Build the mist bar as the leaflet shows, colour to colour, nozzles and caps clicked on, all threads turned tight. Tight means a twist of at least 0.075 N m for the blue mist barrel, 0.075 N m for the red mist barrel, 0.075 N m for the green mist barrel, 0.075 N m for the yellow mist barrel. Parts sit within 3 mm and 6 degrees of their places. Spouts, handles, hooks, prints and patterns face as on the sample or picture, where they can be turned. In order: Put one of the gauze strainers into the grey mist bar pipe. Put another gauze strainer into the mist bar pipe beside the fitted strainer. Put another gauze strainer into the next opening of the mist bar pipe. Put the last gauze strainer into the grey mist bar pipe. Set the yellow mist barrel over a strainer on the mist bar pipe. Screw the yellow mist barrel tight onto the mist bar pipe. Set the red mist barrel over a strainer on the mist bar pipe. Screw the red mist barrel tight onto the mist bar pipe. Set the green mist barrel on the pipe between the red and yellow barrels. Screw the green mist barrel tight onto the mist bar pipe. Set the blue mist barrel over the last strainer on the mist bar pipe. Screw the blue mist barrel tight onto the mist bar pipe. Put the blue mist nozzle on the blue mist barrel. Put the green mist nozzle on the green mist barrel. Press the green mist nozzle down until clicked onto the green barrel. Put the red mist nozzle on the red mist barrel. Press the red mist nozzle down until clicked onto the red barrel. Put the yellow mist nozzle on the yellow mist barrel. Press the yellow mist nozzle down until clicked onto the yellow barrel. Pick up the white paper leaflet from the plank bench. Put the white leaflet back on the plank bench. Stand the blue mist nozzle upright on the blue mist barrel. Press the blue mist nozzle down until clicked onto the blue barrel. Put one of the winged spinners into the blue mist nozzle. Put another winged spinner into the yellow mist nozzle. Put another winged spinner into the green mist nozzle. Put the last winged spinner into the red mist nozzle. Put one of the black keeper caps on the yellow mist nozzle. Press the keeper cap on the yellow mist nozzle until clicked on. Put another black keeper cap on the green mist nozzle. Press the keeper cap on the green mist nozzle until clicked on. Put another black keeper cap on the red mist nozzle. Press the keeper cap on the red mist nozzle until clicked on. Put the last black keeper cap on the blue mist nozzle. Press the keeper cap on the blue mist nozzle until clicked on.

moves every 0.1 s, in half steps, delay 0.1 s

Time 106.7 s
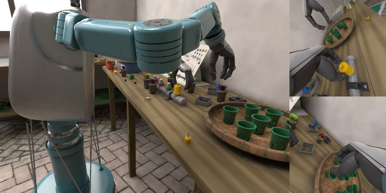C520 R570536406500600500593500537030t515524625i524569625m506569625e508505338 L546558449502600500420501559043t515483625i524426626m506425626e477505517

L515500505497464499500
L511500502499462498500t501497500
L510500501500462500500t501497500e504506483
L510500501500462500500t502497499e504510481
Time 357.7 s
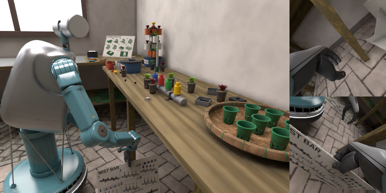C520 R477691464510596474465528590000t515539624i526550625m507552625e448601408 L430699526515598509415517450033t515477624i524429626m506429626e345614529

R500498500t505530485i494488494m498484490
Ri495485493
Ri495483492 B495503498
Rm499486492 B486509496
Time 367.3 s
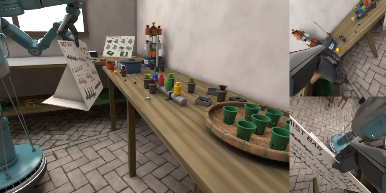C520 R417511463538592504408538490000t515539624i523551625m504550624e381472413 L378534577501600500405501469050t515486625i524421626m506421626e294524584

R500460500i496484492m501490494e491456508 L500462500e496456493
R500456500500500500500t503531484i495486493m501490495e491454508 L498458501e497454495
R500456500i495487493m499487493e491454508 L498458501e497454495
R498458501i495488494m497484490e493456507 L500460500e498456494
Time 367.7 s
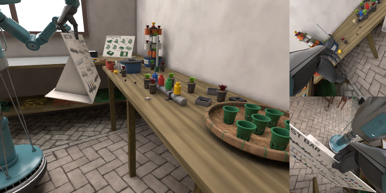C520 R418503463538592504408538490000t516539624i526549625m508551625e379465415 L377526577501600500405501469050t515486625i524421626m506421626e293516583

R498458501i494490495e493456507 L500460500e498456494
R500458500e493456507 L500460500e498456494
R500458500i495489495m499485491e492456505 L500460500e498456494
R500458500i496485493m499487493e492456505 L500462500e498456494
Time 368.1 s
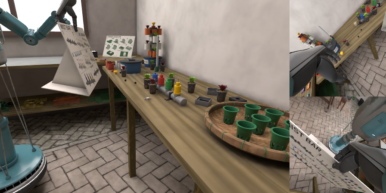C520 R418494463538593504408538490000t515539624i524552625m505550624e377454416 L378517577501600500405501469050t515486625i524421626m506421626e292504581

R500456500i495483492m500489494e493454507 L500458500e498456494
R500458500e493454507 L500458500e498456494
R500462500m498487493e493456507 L500462500498500501500e497456495
R500466500i494488494m499488493e494458506 L498470501e494458494
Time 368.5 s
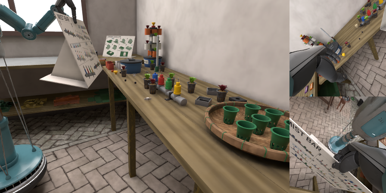C520 R418485463538592504408538490000t515538624i526548624m506552625e376444418 L378508577501600500405501469050t515486625i524421626m506421626e292495580

R498472501500500500500t503532484i494492496m499485491e495466503 L498476501e494466494
R498480501i495491496m498483490e498478504 L500482500e497478495
R500488500i496487494m497483489e499488503 L500488500e501490497
R500492500t504530485i496485492m499485491
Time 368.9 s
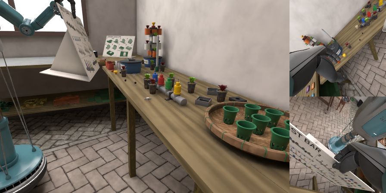C520 R418482463537593504408538490000t515539624i524551625m506551625e375439418 L378504577500600500405500469050t515486625i524421626m506421626e291490579

Rt503531484i494486493m499488493
hold
Ri496484492
Ri494485493m497485491
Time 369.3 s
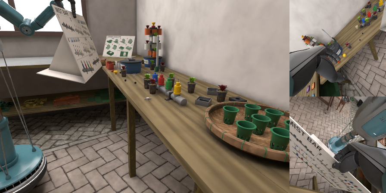C520 R418481463538593504408538490000t516539624i525551625m508551624e375439418 L378504577500600500405500469050t515486625i524421626m506421626e291490579

Rm496484490
R500486500e499488503 L500490500e501490494
R498470501i493490495m499487492e496470505 L500472500e502476489
R497456499e495456503 L499458498e501464487
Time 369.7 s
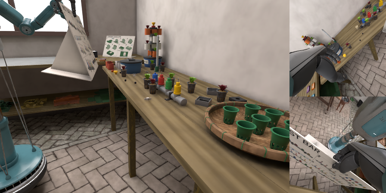C520 R418479463537593504408538490000t515538624i527549625m506551624e375438419 L378502577500600500405500469050t515486625i524421626m506421626e291489579

R497454499i494488494m499487493e495452503 L497456499e500460488
R500460500i495484492m501489494e496458505 L498464501e500464488
R500476500i495482491m499488493e496472505 L500478500e501478490
R500492500i494484492m496485490 Le502494492
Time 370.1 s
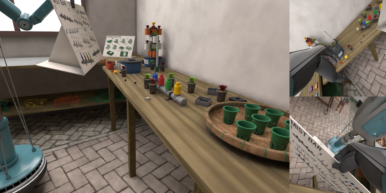C520 R418470463538593504408538490000t516539624i527550625m509551624e373428420 L378494577500600499405500469050t515486625i524421626m506421626e291480576

Ri493488495m496484490
hold
hold
R500496500500500500500t506531484i496485492m498485491
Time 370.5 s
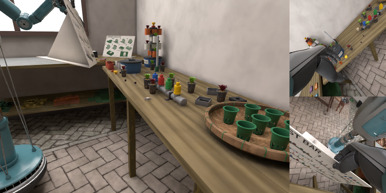C520 R418471463538593504408538490000t514539624i523551625m506551625e373428420 L378494577500600500405500469050t515486625i524421626m506421626e291480575

Ri496483491m499486492 L500500500 B502500500
B507499502
B514499504
Rm499488494 B522498506
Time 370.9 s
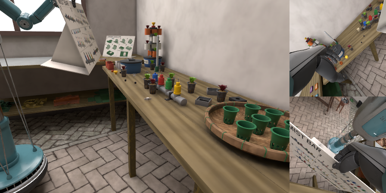C520 R420470465537593504408538489000t514539624i524550625m505551624e377427421 L380493578501600500405500468050t515486625i524421626m506421626e294480576

Ri496485492 B530498508
Ri496485493m498484491 B537497510
Rm496482488 B543497512
R501498502i498482491m497483489 B549497514
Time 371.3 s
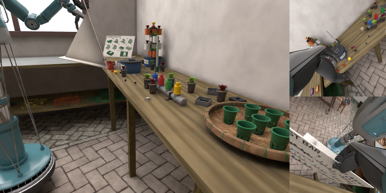C520 R436471474537593505408538486000t514539624i519551625m506551625e394427429 L392494586500600500406500465050t515486625i524421626m506421626e306480581

Ri499480489m499487492 L501500502 B554496515
Ri498480490m500490495 B558496517
Ri496482491m500492496 B562496518
Ri496484492m499489494 B566496518
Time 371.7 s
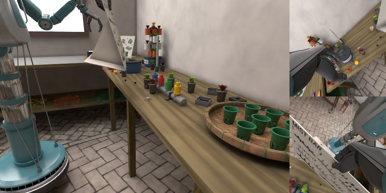C520 R461470491537593507409538482000t516539624i524550625m507551625e421427444 L411493600500600500408500460050t515486625i524421626m506421626e325480591

Ri496486493m498486492 B568496518
B568496519
B568495520
B568495519
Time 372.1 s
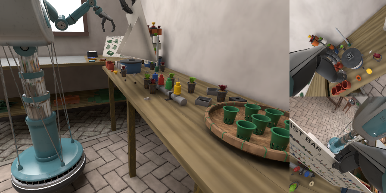C520 R489471512536593509410537476000t516539624i523551625m507550625e451427463 L433494618500600500411500455050t515486625i524421626m506421626e347480604

Rt503531484i496484492 B567496519
B565496518
B561496517
B557496516
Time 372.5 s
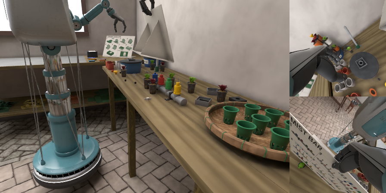C520 R515471534536593511412537471000t516539624i523551625m507550625e480427482 L452494637500600500413500450050t515486625i524421626m506421626e368480617

B552496515
Rt502532484i496485493 B547497513
B541497511
B534497510
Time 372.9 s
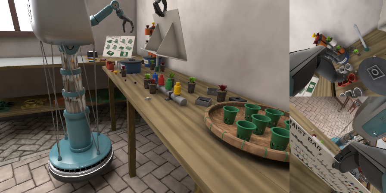C520 R533471550535593513413537468000t516539624i522551625m507550624e500427497 L466494651500600500416500447050t515486625i524421626m506421626e382480628

Rt502531484i497482491m498487492 B527498508
B520499505
B512499503
hold
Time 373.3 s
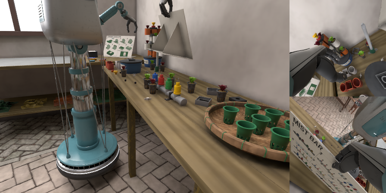C520 R540471558535593514414537466000t516539624i522551625m506550624e508427504 L472494657500600500416500445050t515486625i524421626m506421626e388480632

hold
hold
Rt501531484i497483492m499488493
hold
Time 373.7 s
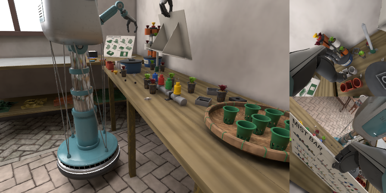C520 R540470558535593514414538466000t516539624i522551625m505550624e508427504 L471493657500600500417500445050t515486625i524421626m506421626e389480633

Rm500490494
Rm502493496
Rt501531484m500490494
Rm497485491
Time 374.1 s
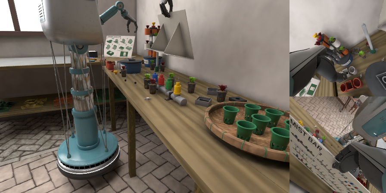C520 R540471558535593514414538466000t515539624i522551625m507551625e509427504 L472494657500600500417500445050t515486625i524421626m506421626e389480633

Rm498486492
Ri497484492m499487493
L500500493
R501498502m497485491 L505500482502502499500
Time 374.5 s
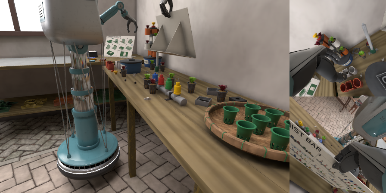C520 R540471558535593514414537466000t515539624i523550625m508551625e509427504 L472494657500600500417500445050t515486625i524421626m506421626e389480633

R504498502i497486493m496483489e498492501 L510500467502504499500
R505498504501498497500e499488503 L513500454502504499500
R506496506502498496500m498485491e500488504 L516500443502504499500
R509498506502498496500i497483492m499487493e498488501 L516502435502504496500
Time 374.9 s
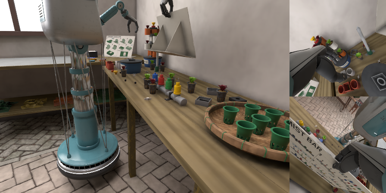C520 R541471559536592514414539466000t514539624i521551625m506551624e508426505 L475493647501600501415502447050t515486625i524421626m506421626e391482629

R512498507501498494500e498488504 L519506426502506496500
R514498508501498494500i497484492m500489494e497488507 L522508415502506496500
R514496508503498493500i496489495e496490509 L524508404502504496500e515510471
R514498508503498493500m499486492e496494509 L525512394501506494500e512498490
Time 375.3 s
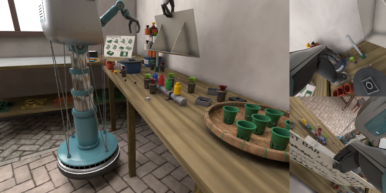C520 R544471560539591516416542465000t513539624i524549625m508552625e508424507 L479495629504600503413505450050t515486625i524421626m506421626e394486623

R515498509503498493500m497482489 L523510405501506494500e515492498
R516498511504498495500 L517512425e515492502
R516496511504496495500t504531484i496491496m499484491 L516510440501502497500e518492498
R515498509503496493500m499486492 L514508444501502497500e516498488
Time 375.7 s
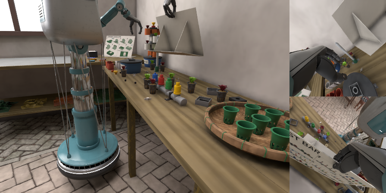C520 R548470563542589519419546464000t513539624i525550625m505552625e507423509 L484498612507600504412509453050t515486625i524421626m506421626e397484622

R515498509501498494500 L516508433502504496500
R514498508501498494500t505531485i496487494 L521512411502504496500
R513498509501498494500m498485492 L525516401501504494500
R512498507503498493500 L528516402501504494500
